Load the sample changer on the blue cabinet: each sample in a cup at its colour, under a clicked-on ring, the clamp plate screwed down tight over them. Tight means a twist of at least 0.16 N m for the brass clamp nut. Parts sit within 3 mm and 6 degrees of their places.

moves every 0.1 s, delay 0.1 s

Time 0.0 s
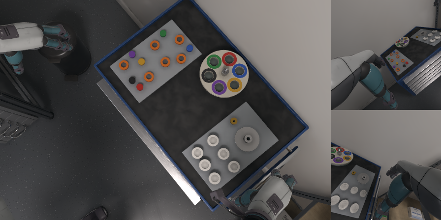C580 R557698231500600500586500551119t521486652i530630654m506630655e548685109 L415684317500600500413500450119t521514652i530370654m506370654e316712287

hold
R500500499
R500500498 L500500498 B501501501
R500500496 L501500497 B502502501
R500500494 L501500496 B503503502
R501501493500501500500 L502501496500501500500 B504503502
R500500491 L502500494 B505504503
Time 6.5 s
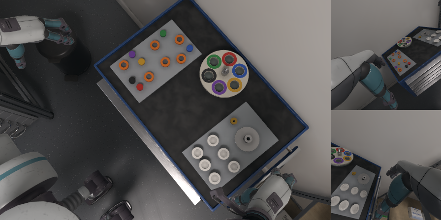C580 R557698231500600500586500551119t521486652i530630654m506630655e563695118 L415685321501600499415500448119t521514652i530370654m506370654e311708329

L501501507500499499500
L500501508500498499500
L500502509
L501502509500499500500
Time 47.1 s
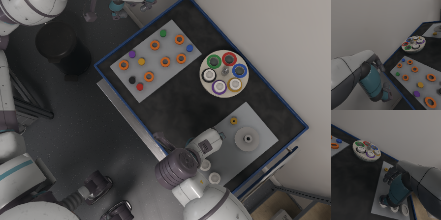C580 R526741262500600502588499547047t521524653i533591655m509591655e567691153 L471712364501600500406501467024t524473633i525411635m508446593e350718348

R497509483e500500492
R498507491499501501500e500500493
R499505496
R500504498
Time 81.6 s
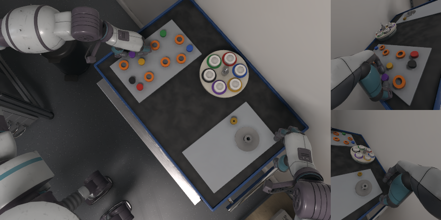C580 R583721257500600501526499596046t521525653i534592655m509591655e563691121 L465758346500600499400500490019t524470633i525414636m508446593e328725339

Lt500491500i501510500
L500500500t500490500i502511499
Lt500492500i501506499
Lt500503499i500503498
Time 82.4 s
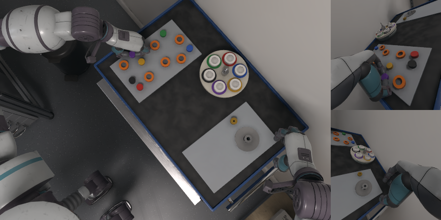C580 R583721257500600501526499596046t521525653i534592655m509591655e563691121 L465758346500600499400500490008t525463632i527424634m508446590e328725339

L500498500m500500496
L500494500m500500496
L501488500t502487495m500500496
L506480498e510499505
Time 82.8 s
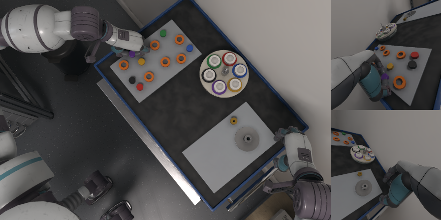C580 R583721257500600501526499596046t521525653i534592655m509591655e563691121 L465756346500600499400500490007t524463632i526424635m508446585e328724339

L514474494m500500496e518500509
L528474488
L539478484m500499497
L547484481
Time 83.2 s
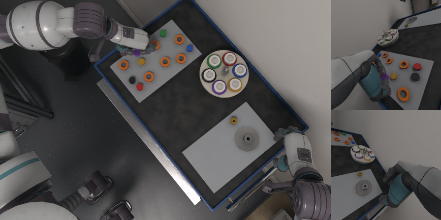C580 R583721257500600501526499596046t521525653i534592655m509591655e563691121 L473746343500600499400500490007t524463632i526424635m508446581e336725343

R501501500 L549487480
L549491479m500499499
L549492479e557505510
L550494478e557502507
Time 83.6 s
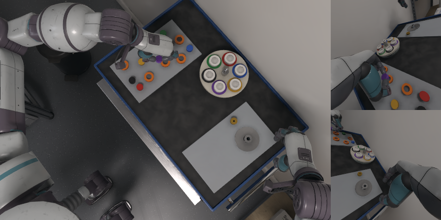C580 R583721257500600501526499596046t521525653i534592655m509591655e563691121 L493742335499600499400499490008t524463632i526424635m508445579e361730350

R500500500 L550494478e557502504
L550495479e555502501
L549496479e553499499
L549497479
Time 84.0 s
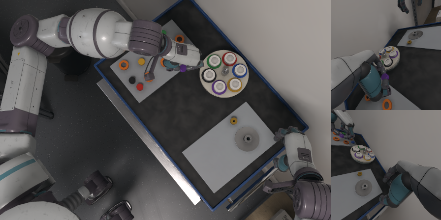C580 R583721257500600501526499596046t521525653i534592655m509591655e563691121 L514739326499600499400499490008t524463632i526424635m508444579e385731352

L549497479
L547499480
L542500482
L534503485
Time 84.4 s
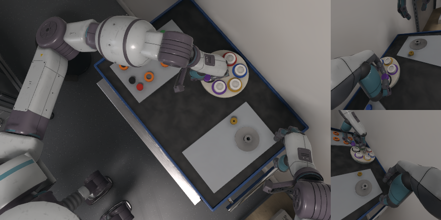C580 R583721257500600501526499596046t521525653i534592655m509591655e563691121 L534738318499600499400499490008t524463632i526424635m508444579e407731349

L526505489
L516506494
L509506497
L503505499
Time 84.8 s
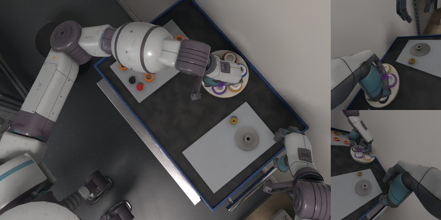C580 R583721257500600501526499596046t521525653i534592655m509591655e563692121 L543740314499600499400499490008t524463632i526424635m508444579e419731346

L500504499
L499503500
L500502500
hold
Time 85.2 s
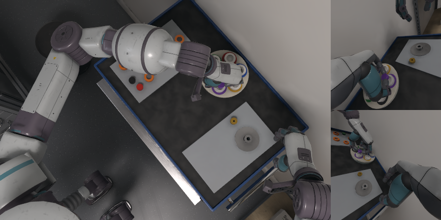C580 R583721257500600501526499596046t521525653i534592655m509591655e563692121 L544742313500600499400500490008t524463632i526424635m508444579e419732346

hold
hold
L500505500496500499500
L500510500491500499500e492509501
L499512501490500500500
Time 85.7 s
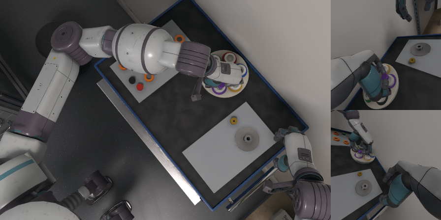C580 R583721257500600501526499596046t521525653i534592655m509591655e563692121 L544742313500600498400500490008t524463632i526424635m508444579e418733346

L499508502492500500500
L500506501
L500504501
L500502501
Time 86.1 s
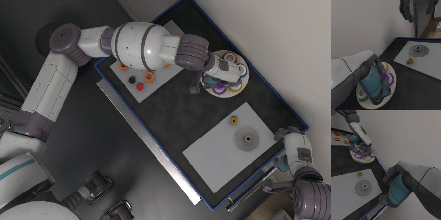C580 R583721257500600501526499596046t521525653i534592655m509591655e563692121 L544746313500599487400499491008t524463632i526424635m508444579e416737346

L500501502
L500501502503500501500
L500501501506500501500
L500501498509500501500
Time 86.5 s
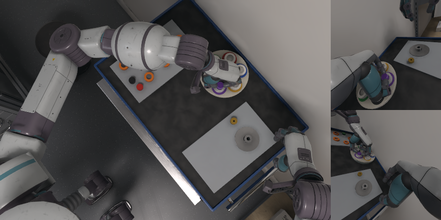C580 R583721257500600501526499596046t521525653i534592655m509591655e563691121 L544747314500599487400499491008t524463632i526424635m508444579e416737346

L500501498510500501500
L500501498507500501500
hold
hold
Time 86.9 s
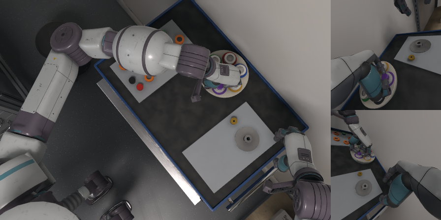C580 R583721257500600501526499596046t521525653i534592655m509591655e563691121 L544747314499600500400499490008t524463632i526424635m508444579e418734346

L500501500500502500500t502490497i502511495
L500501500500503500500t501497499i501504499
Lt500501500i500499500
L500500500
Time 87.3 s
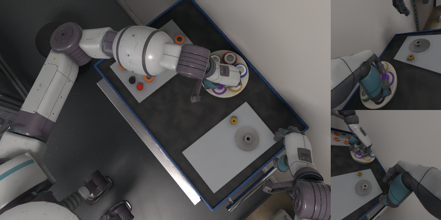C580 R583721257500600501526499596046t521525653i534592655m509591655e563691121 L544747314499600500400499492008t525463632i526424635m508444579e418734346

L501499500t500501500
L501497500t500501500i500499500
L500493500t500503500i500497500
L498488500t500508501i499491499m500501504
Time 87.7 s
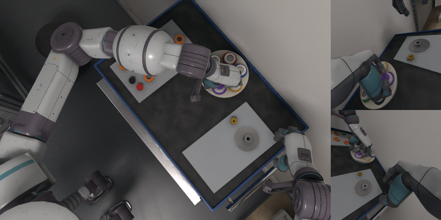C580 R583721257500600501526499596046t521525653i534592655m509591655e563692121 L544747314499600500400499493011t525465633i526422635m508444579e418734346

L492487501500501500500t500511501i498488499m500500507
L483489503500502500500i498490500m500500507
L469494506500504500500t499503500m500500508
L457498509500507500500m500500507e458502510
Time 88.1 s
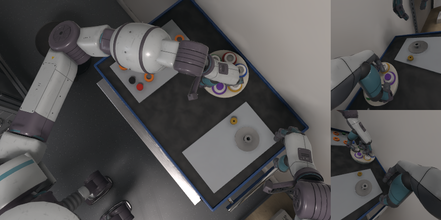C580 R583721257500600501526499596046t521525653i534592655m509591655e563691121 L542742314499600500400499494025t525474634i525412635m508445584e416732347

L449503510500509500500m500501506e448503510
L447505511499510500500t500499500e445505508
L446507510499510500500e444506505
L447508510499510500500e443503503
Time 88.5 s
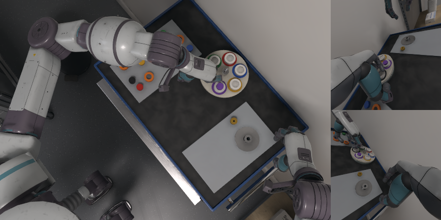C580 R583721257500600501526499596046t521525653i534592655m509591655e563691121 L521742318500600501400500506027t524475633i525409635m508446593e396733351

L447508510499510500500e442500500
L447509511499510501500
L450509510499509501500
L454511509499508501500
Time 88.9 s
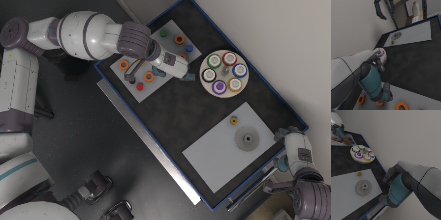C580 R583721257500600501526499596046t521525653i534592655m509591655e563691120 L499745322501600501402501520027t524475634i525409635m508446593e372734351

L463512507499507501500
L472512506499505501500
L483510503
L491508502
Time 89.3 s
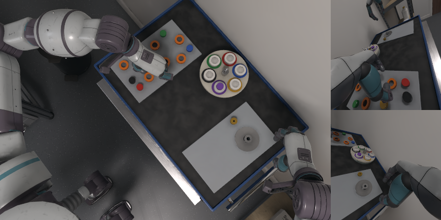C580 R583721257500600501526499596046t521525653i534592655m509591655e563691120 L483750325501600501404501529027t524475634i525409635m508446593e354733348

L497506501
L500505501
hold
hold
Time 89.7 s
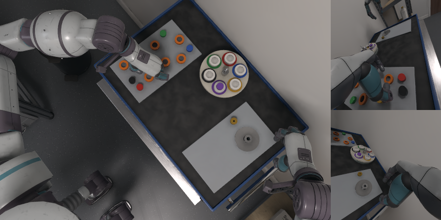C580 R583721257500600501526499596046t521525653i534592655m509591655e563691120 L481753325500600500404500530027t524475634i525409635m508446593e351733347

hold
L499504499
L499509498
L499512498
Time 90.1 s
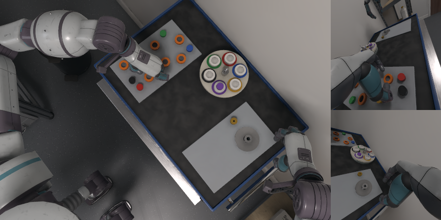C580 R583721257500600501526499596046t521525653i534592655m509591655e563691121 L481753325500600500404500530027t524475634i525409635m508446593e351734347

L500512499
L500510499
L500507500
L500503500
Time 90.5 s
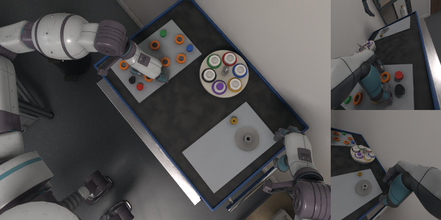C580 R583721257500600501526499596046t521525653i534592655m509591655e563691121 L481758324500600500404500529027t524475634i525409635m508446593e350735347

hold
hold
L500500500
L500498500i500500501
hold
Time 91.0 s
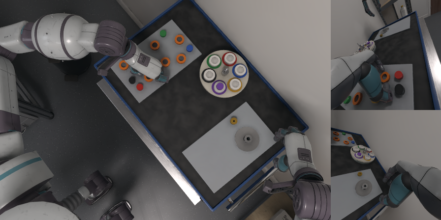C580 R583721257500600501526499596046t521525653i534592655m509591655e563691121 L481758324500600500404500529027t524475634i525409635m508446593e349735346

hold
hold
Lt500496500i500504500
Lt500493500i501507500
Lt500490500i501510500
